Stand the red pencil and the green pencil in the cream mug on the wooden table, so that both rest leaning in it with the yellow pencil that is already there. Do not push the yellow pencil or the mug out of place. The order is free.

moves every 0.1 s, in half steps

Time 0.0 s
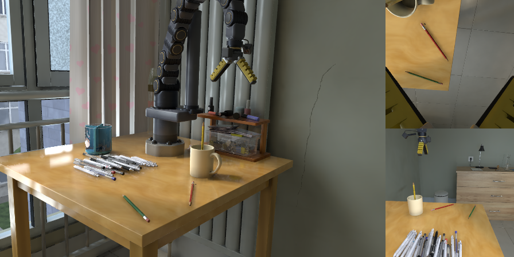C511 R528506484500600500578499437088e507436522

R500500500500500500460
R490506499500500500460
R473516498500498500460
R461536496500482500478
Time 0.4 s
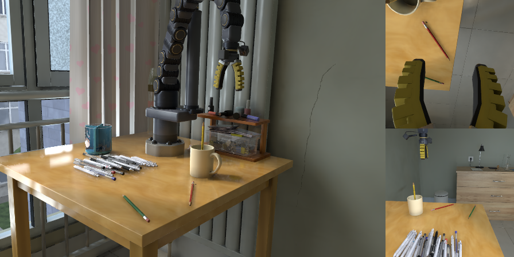C511 R526508483501600499578499438049e505437522

R454556493500458500500
R450574489500442500500
R448592492500434502500
R452602491500432500500
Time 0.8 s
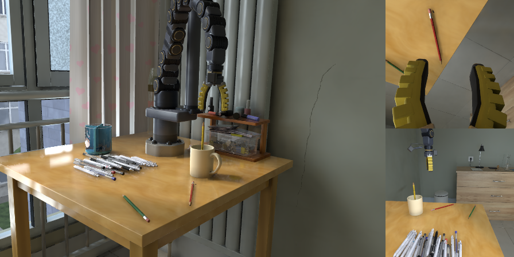C511 R514526481500600500598500478045e499443516

R455608495500434500500
R461608494500438500500
R465610499500440500500
R470610502500440500500
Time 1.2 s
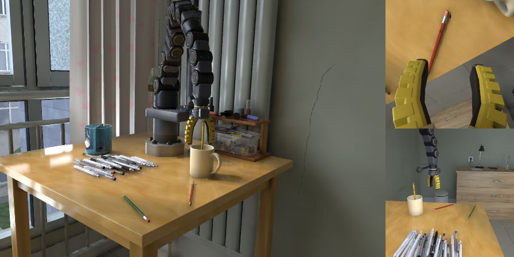C511 R507547480500600500598500519045e494458506

R475608506500442500500
R483598509500450500500
R490586514500464500500
R496564515500480500500
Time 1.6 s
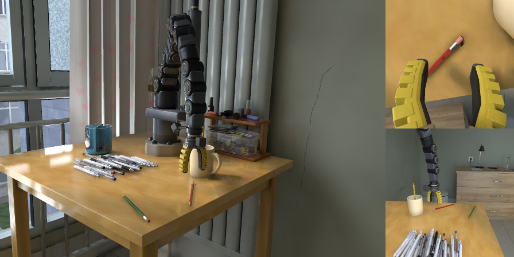C511 R503570482500600500584500554045e493474499

R500546512
R499524508
R500508502
hold
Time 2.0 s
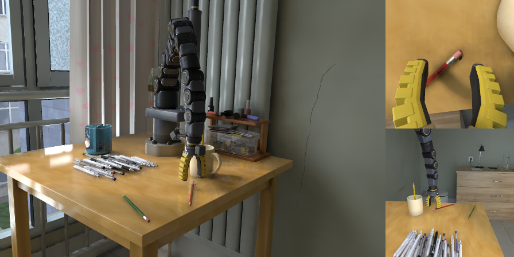C511 R503575484500600500584500555045e494479497

hold
R500500500500500500487
R500502500
R502506502498498498500
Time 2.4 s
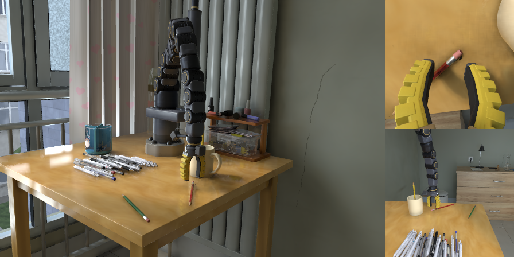C511 R503575484500600500584500555034e494479497

R505510503
R503510504500498500500
R502510502
R502510502
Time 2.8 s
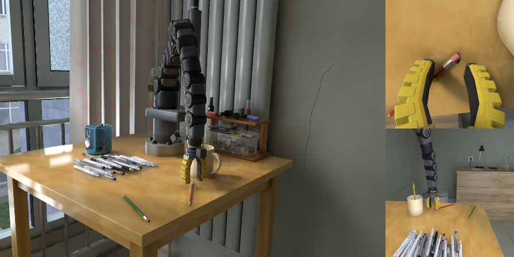C511 R503577484500600500583500556034e495481497

R502512502
R500512502
R500510502
R500510500
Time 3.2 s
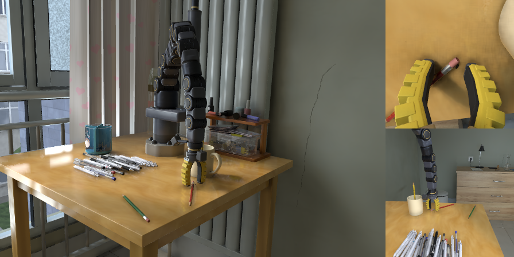C511 R504580484500600500583500556034e496483496

R500510500
R500500500
hold
hold
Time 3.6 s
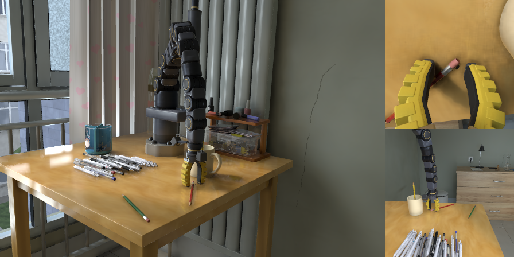C511 R504580484500600500583500556034e496484496

hold
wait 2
R496500503
R494500503500500500490
R494500503500500500477
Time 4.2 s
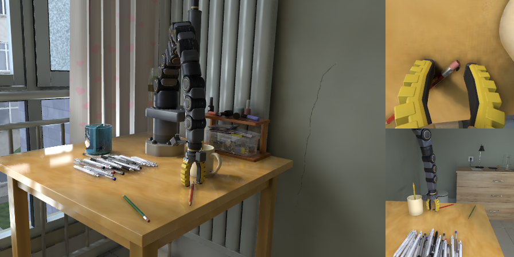C511 R503580485500600500583500556033e495484496

hold
hold
hold
hold
